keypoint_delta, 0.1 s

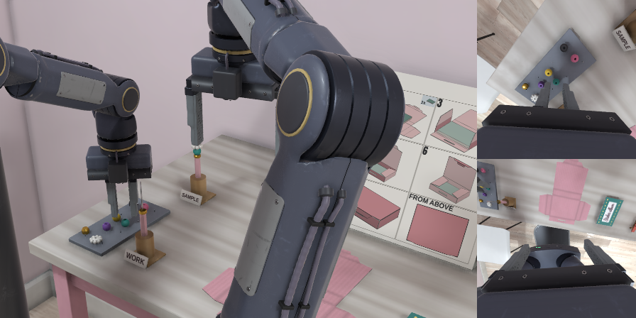R -5 412 884, 0 100 0, 93 0 -36, 110. L -217 671 1152, 0 100 0, 100 0 5, 24. Base. Camera 717, -1 44 90, 100 1 0

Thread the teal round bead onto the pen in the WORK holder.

R500500500500500500500500500 L499507500499500500499499500 B500500500
